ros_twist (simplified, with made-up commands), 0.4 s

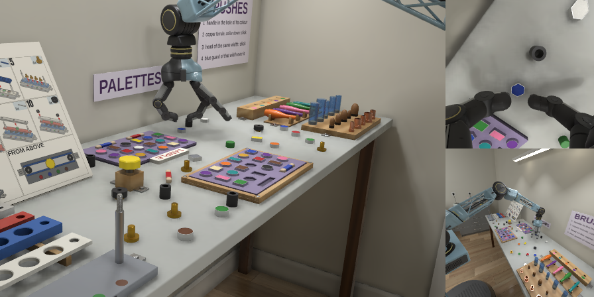R 870 -186 31, -6 -2 -100, -93 -35 6, 24, tips 0 -25 158, 30 125 157, 0 22 160, -30 124 157. Camera 489 1177 375, 18 -94 -29, -98 -21 6

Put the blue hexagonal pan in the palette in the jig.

twist: {linear: {x: 0.002, y: 0.000, z: -0.056}, angular: {x: 0.00, y: 0.00, z: -0.03}}
gripper: {position: 0.024}
thumb: {thumb_x: 0.000, thumb_y: 0.000, thumb_z: 0.000}
index: {index_x: 0.000, index_y: 0.000, index_z: 0.000}
middle: {middle_x: 0.000, middle_y: 0.000, middle_z: 0.000}
ring: {ring_x: 0.000, ring_y: 0.000, ring_z: 0.000}
